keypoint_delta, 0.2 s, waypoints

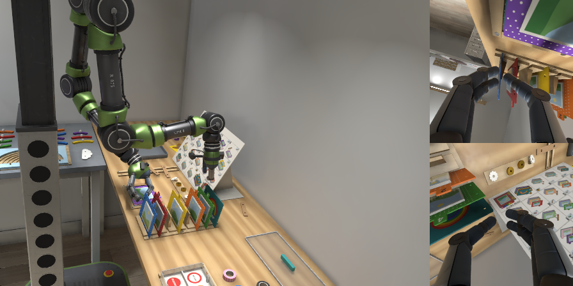R 58 670 1271, -1 88 47, -20 -46 86, 16, tips 0 -17 146, 12 16 146, -12 16 147. L -189 765 1197, 24 54 -81, 89 21 40, 6, tips 0 12 145, 12 -12 147, -12 -11 147. Base. Camera 1629, 5 39 92, 99 -12 0

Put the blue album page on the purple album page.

R524502505493502494483510484t500501501i500499500m500500500 L500500500504501502496499498t500500500i500501500m500500500 B500500500
